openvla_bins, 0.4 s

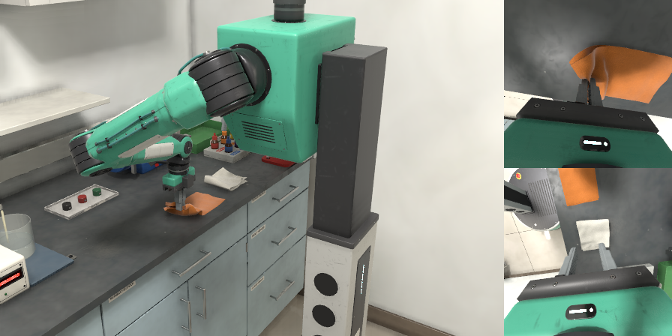R -77 -139 1899, -13 97 20, -85 -21 49, 42. L -229 121 1711, -1 92 40, 50 -34 80, 3. Base. Camera 832, 1 -92 -39

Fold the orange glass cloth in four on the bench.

128 128 128 128 128 128 97 138 101 136 128 128 128 0 128 128 128
